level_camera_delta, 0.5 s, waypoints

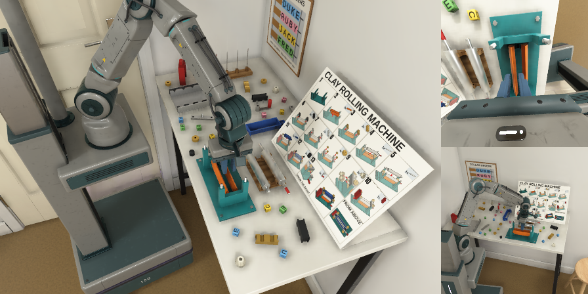R 23 720 619, -2 100 9, -95 1 -32, 17. Camera 796, 0 72 70, 100 0 0

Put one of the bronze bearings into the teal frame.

R534440434497446494516
